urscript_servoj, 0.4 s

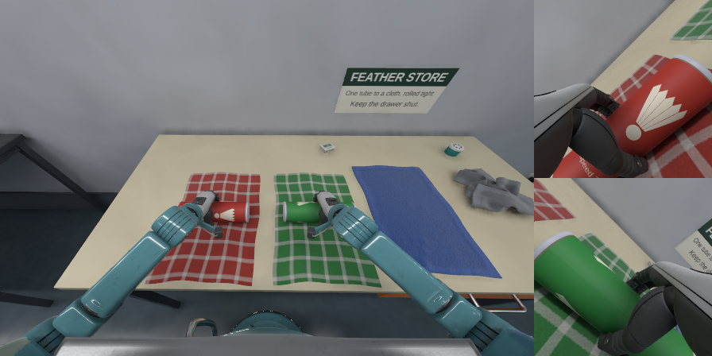R joints 15 32 -37 122 -4 -74 49, 455 -176 836, 18 0 -98, 98 -1 18, 63, tips 15 9 124, 21 86 126, 5 87 126. L joints 11 29 -31 121 -2 -71 42, 457 184 835, 17 -1 -98, -98 1 -17, 63, tips 15 -8 124, 21 -86 126, 4 -86 126. Torso joints 319. Base. Head 0 49. Camera 142 0 1372, 66 0 -75, 0 -100 0
servoj([0.2601, 0.5508, -0.6503, 2.1216, -0.0638, -1.2831, 0.8499]) # right
rq_move(89) # right
set_thumb([0.015, 0.009, 0.124]) # right
set_index([0.021, 0.086, 0.126]) # right
set_middle([0.005, 0.087, 0.126]) # right
servoj([0.1990, 0.5124, -0.5477, 2.1196, -0.0338, -1.2424, 0.7381]) # left
rq_move(87) # left
set_thumb([0.015, -0.008, 0.124]) # left
set_index([0.021, -0.086, 0.126]) # left
set_middle([0.004, -0.086, 0.126]) # left
set_torso([0.319])
set_base([0.000, 0.000, 0.0000])
set_head([0.0022, 0.8512])

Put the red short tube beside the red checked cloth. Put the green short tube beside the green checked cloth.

servoj([0.2571, 0.5497, -0.6512, 2.1147, -0.0670, -1.2753, 0.8512]) # right
rq_move(127) # right
set_thumb([0.016, 0.022, 0.123]) # right
set_index([0.021, 0.077, 0.125]) # right
set_middle([0.004, 0.082, 0.125]) # right
servoj([0.1978, 0.5113, -0.5481, 2.1134, -0.0359, -1.2363, 0.7388]) # left
rq_move(127) # left
set_thumb([0.016, -0.022, 0.124]) # left
set_index([0.021, -0.077, 0.125]) # left
set_middle([0.004, -0.082, 0.125]) # left
